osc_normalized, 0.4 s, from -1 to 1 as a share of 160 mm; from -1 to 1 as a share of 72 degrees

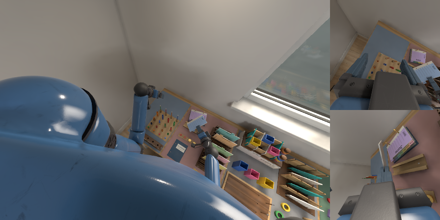R 491 -65 907, 77 46 -44, -3 -66 -75, 2. L 510 300 1084, 57 0 -82, 13 -99 9, 94. Base. Camera 91 29 1695, 47 22 -86, 43 -90 0

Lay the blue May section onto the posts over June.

[0.512, 0.083, -0.191, 0.345, -0.014, -0.349, 1.00, 0.000, 0.000, 0.000, 0.000, 0.000, 0.000, -1.00, 0.000, 0.000, 0.000]
